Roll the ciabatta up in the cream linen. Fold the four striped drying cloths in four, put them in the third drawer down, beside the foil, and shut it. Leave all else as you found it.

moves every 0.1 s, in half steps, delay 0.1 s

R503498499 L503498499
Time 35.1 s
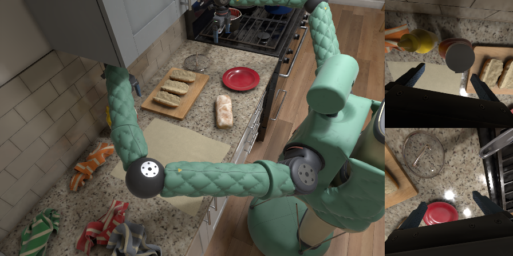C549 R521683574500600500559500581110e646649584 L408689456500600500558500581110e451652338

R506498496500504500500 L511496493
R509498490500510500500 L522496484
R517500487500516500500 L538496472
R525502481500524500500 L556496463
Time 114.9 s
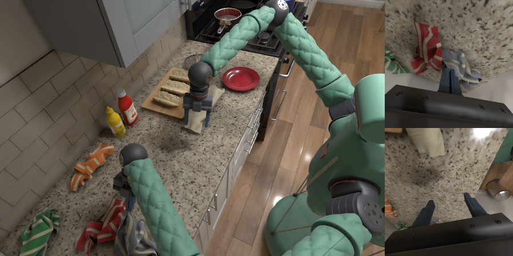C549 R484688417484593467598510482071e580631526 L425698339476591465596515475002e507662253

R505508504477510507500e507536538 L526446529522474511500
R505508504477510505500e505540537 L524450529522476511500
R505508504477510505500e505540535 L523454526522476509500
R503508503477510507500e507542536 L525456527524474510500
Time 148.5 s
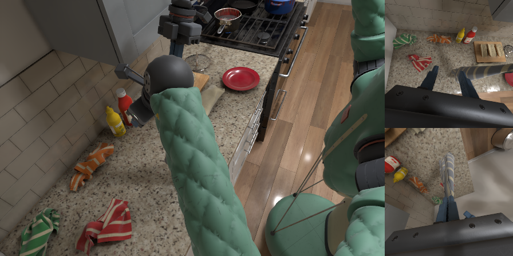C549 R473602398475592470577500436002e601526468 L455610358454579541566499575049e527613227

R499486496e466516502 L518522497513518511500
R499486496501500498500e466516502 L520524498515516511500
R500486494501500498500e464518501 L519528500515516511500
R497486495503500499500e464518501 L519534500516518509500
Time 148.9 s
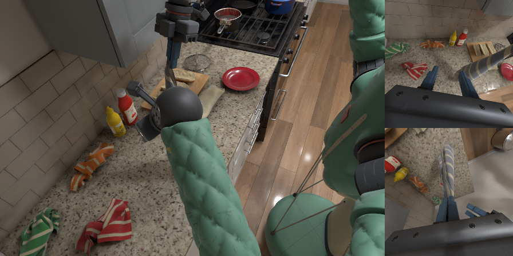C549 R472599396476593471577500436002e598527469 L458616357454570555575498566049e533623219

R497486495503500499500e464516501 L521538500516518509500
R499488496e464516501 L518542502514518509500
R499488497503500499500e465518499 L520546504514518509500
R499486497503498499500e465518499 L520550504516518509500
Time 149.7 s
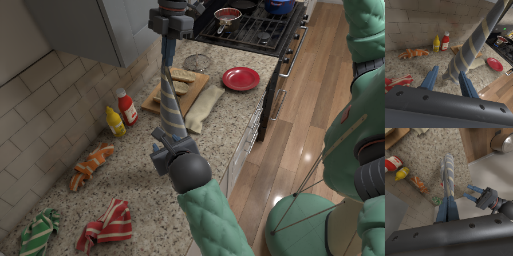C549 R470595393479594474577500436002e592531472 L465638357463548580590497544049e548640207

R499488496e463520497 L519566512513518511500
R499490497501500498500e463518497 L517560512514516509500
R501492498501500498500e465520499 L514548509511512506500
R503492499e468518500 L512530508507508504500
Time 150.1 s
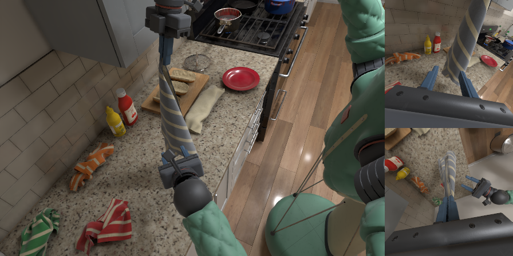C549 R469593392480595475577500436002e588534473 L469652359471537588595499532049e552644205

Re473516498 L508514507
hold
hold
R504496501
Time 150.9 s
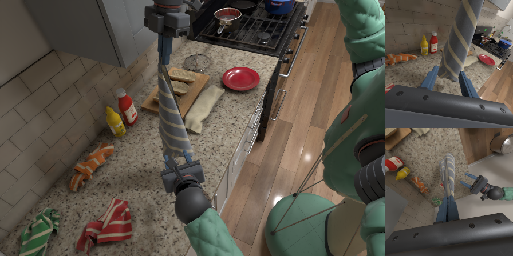C549 R469593392480595476577500436002e587534474 L469655360473534590596500529049e552645205

hold
hold
hold
hold
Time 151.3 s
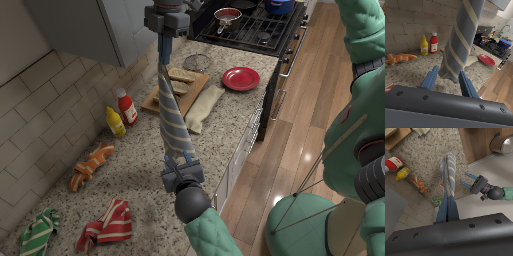C549 R469593392480595476577500436002e587534474 L469655360473534590596500529049e552645205

hold
hold
hold
hold
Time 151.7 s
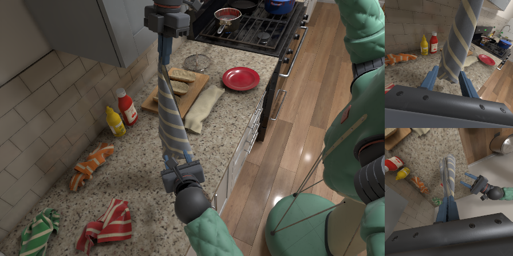C549 R469593392480595476577500436002e587534474 L469655360473534590596500529049e552645205

hold
hold
hold
hold
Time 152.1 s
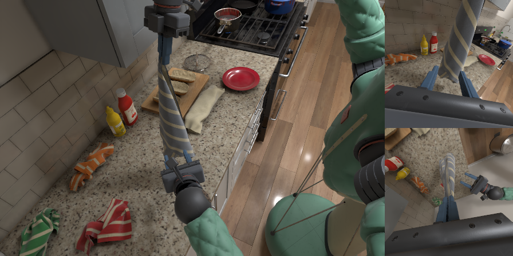C549 R469593392480595476577500436002e587534474 L469655360473534590596500529049e552645205

hold
hold
hold
hold
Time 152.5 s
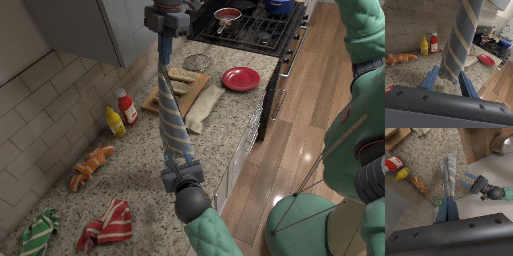C549 R469593392480595476577500436002e587534474 L469655360473534590596500529049e552645205

hold
hold
hold
hold
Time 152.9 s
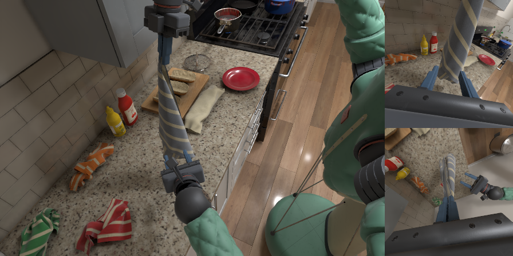C549 R469593392480595476577500436002e587534474 L469655360473534590596500529049e552645205

hold
hold
hold
hold
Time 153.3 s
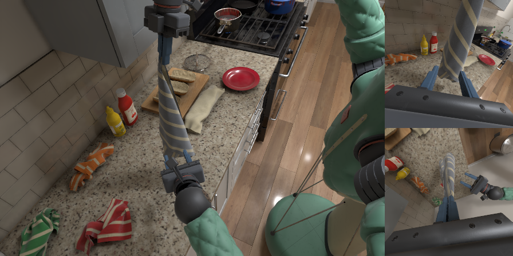C549 R469593392480595476577500436002e587534474 L469655360473534590596500529049e552645205

hold
hold
hold
hold
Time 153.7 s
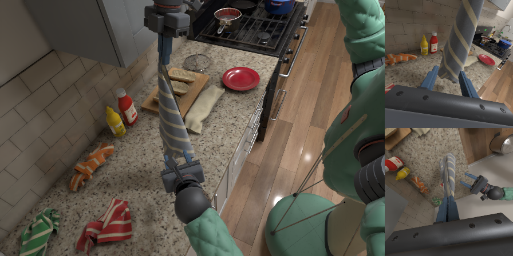C549 R469593392480595476577500436002e587534474 L469655360473534590596500529049e552645205

hold
hold
hold
hold
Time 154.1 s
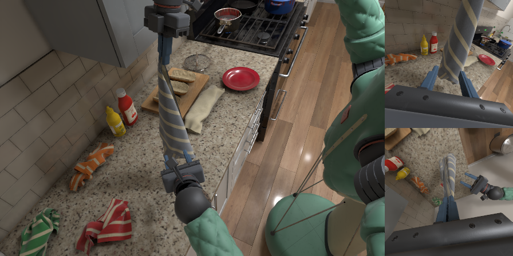C549 R469593392480595476577500436002e587534474 L469655360473534590596500529049e552645205

hold
hold
hold
hold
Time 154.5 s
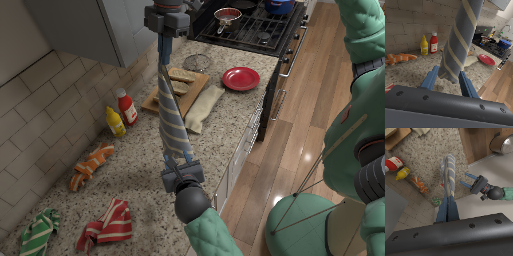C549 R469593392480595476577500436002e587534474 L469655360473534590596500529049e552645205

hold
hold
R504494501503502497500 L507502504500494500500
R506490502506504496500 L508510507500490500500
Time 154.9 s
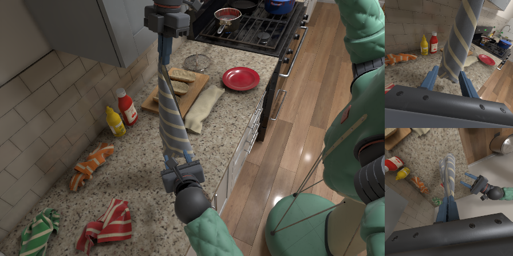C549 R469592392481595477577500436002e587534473 L469656360471534589595499531049e553645205

R506486502506506494500 L510516507500484500500
R505484504509510490500e470510469 L513520511500478500500
R505484504510510488500e460516475 L515522513499476502500
R503484503509510490500e462516475 L513522513497476501500
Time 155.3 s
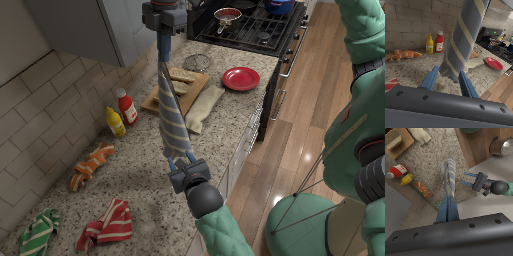C549 R469590392486598484572499431002e585534469 L471661362458534584590500544049e553645205

R503484505511510491500e467512464 L513524513498476499500
R505484504512512489500e473508454 L515526513500474500500
R508480502513512487500e472510451 L517526512500472500500
R508480502513512487500e462518462 L517524512500472500500
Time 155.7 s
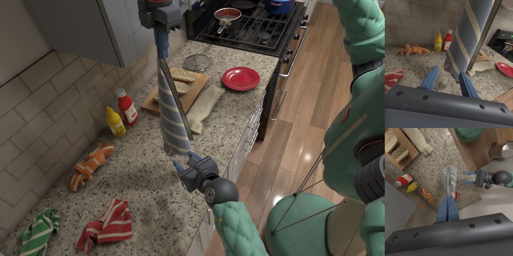C549 R469587392493600493566499425002e582535463 L474667364443535574579500561049e550646206

R505482504512512489500e455524475 L515524511500474500500
R503488505509508492500e461522477 L510518509500480500500
R503490503504506495500 L508510507499486502500
R506492502503504497500 L505502504499492502500
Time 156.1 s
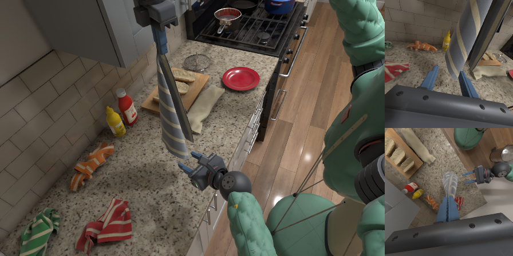C549 R469584393500600500561500421002e578537460 L476672366432535565569500572049e545646209

hold
hold
hold
hold
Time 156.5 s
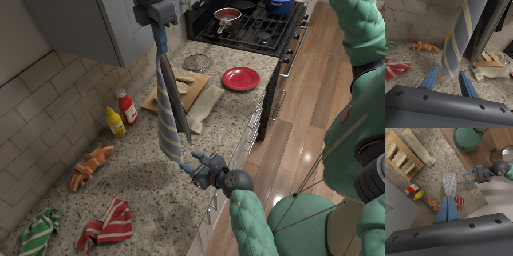C549 R469584392500600501560501420002e578536459 L476671366431534564568500573049e544646209

hold
hold
hold
hold
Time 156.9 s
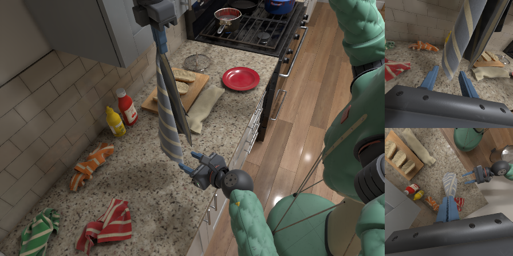C549 R469584393500600501560500420002e578537459 L476672366431535564568500573049e544646209

hold
hold
hold
hold
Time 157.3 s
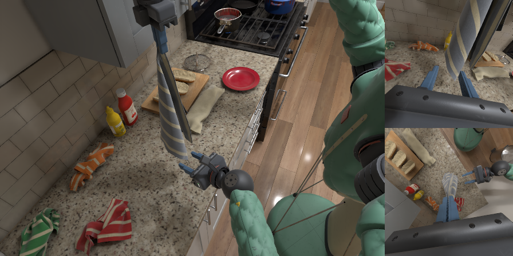C549 R469584392500600501560500420002e578537459 L476671366431535564568500573049e544646209

hold
hold
hold
hold
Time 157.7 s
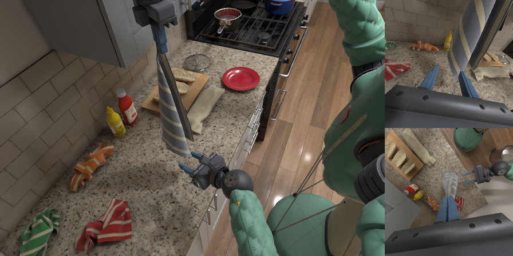C549 R469584392500600501560500420002e578537459 L476672366431535564568500573049e544646209

hold
hold
hold
hold
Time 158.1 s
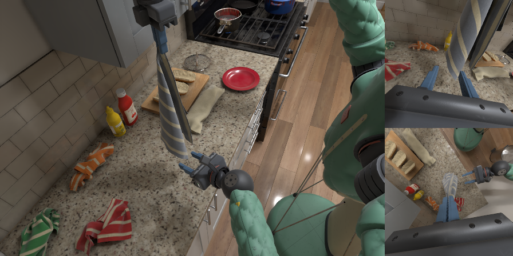C549 R469584392500600501560500420002e578537459 L476672366431535564568500573049e544646209

hold
hold
hold
hold
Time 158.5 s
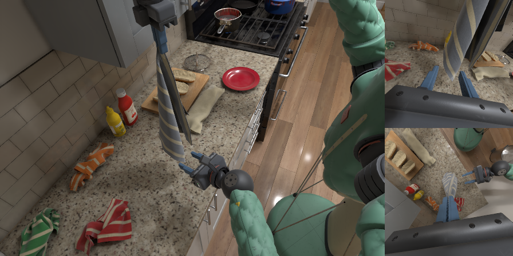C549 R469584392500600501560500420002e578537459 L476672366431535564568500573049e544646209

hold
hold
hold
hold
hold
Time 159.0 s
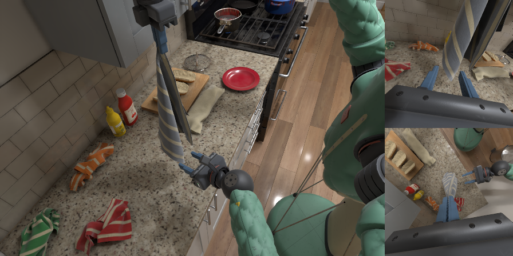C549 R469584392500600501560500420002e578537459 L476672366431535564568500573049e544646209

hold
hold
hold
hold
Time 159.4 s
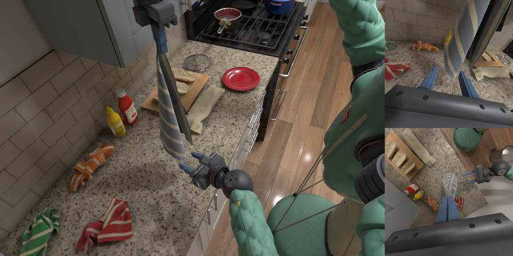C549 R469584392500600501560500420002e578537459 L476672366431535564568500573049e544646209

hold
hold
hold
hold
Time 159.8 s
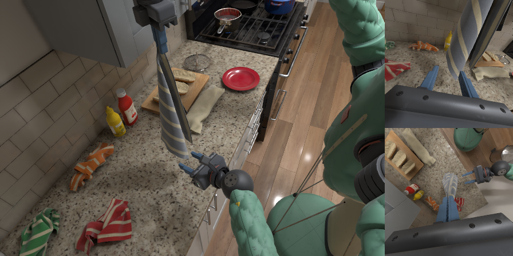C549 R469584392500600501560500420002e578537459 L476672366431535564568500573049e544646209

hold
hold
hold
hold
hold
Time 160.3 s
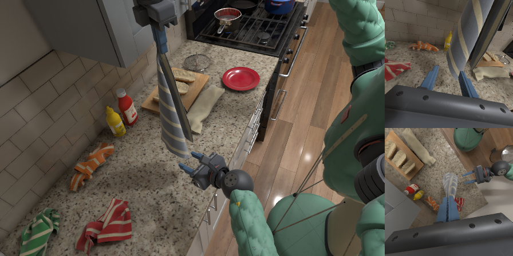C549 R469584392500600501560500420002e578537459 L476672366431535564568500573049e544646209

hold
hold
hold
hold
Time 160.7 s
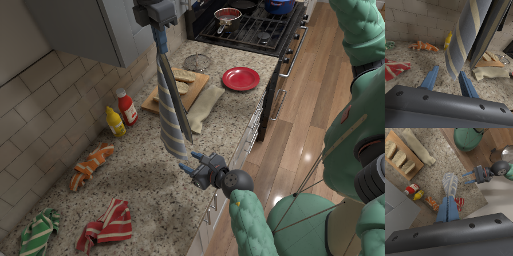C549 R469584392500600501560500420002e578537459 L476672366431535564568500573049e544646209

hold
hold
hold
hold
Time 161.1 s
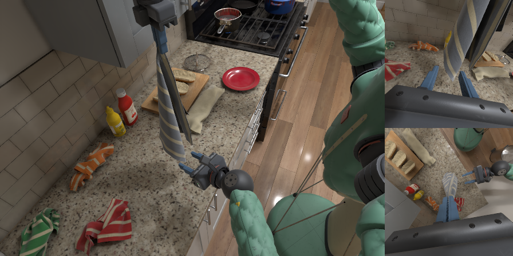C549 R469584392500600501560500420002e578537459 L476672366431535564568500573049e544646209

hold
hold
L508500509500504500493
L513502519500510500500
L518504529500518500500
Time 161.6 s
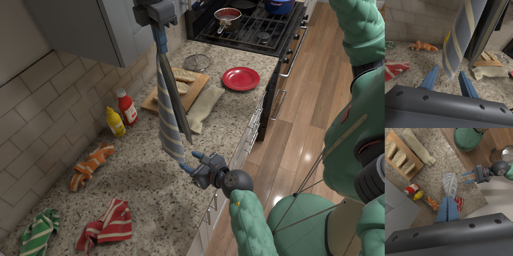C549 R469584392500600501560500420002e578537459 L477672368434535566571500571042e544646210

L522506536500524500493
L525506541502528501500
L523506539502526501500
L519506531500520500500
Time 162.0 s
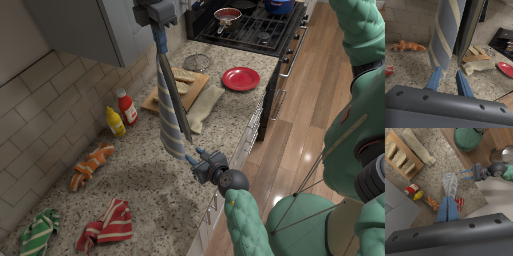C549 R469584393500600501560500420002e578537459 L481674376447534578583500556035e541646212

L515504524500514500500
L510500514500508500500
L505498504500502500497
L504496501500500500500
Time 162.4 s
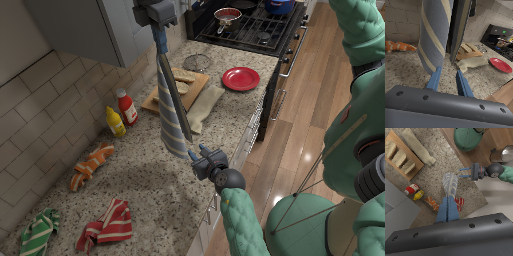C549 R469584392500600501560500420002e578536459 L483675378453534581586500550035e539646213

hold
hold
L502498501
hold
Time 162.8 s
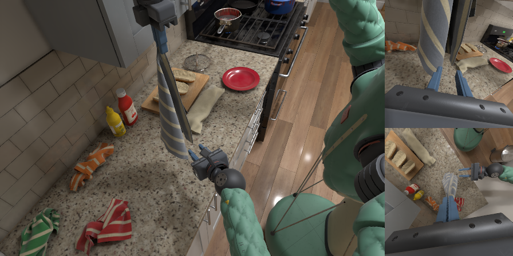C549 R469584392500600501560500420002e578536459 L483675378453534581586500550032e539646213

hold
hold
hold
hold
hold
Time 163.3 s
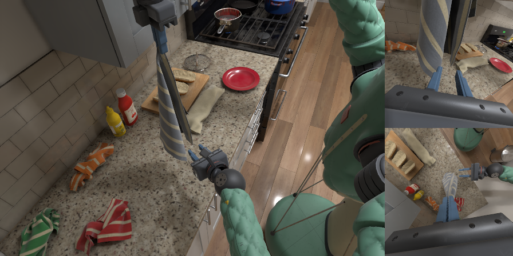C549 R469584392500600501560500420002e578536459 L483675378453534581586500550032e539646213

hold
hold
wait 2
L500500506e492492506
L498502512
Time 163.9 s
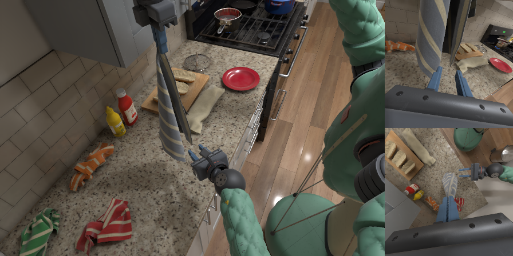C549 R469584392500600501560500420002e578536459 L483675378453534581586499550032e539645213

L494504519
L490508524
L489508528
L489510528
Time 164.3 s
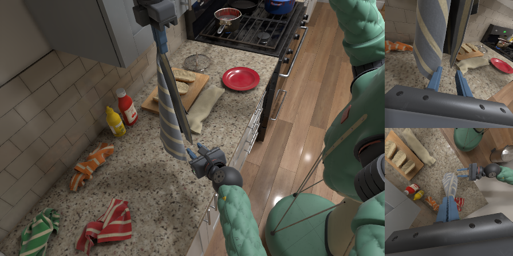C549 R469584393500600501560500420002e578536459 L480677383453534581586500550032e533645217

L489508528
L490508524498500499500
L494504519
L498502514
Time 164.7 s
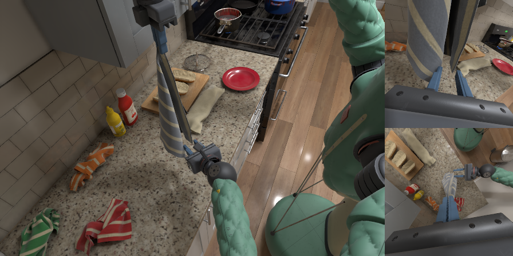C549 R469584392500600501560500420002e578536459 L478680388453535581586500550032e527645222

L501500509
hold
hold
hold
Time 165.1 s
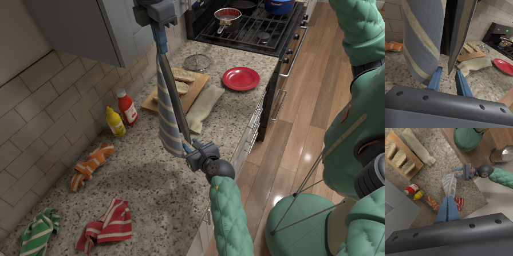C549 R469584392500600501560500420002e578536459 L477680389453535581586500550032e526645222

hold
hold
hold
L501496503499500502468
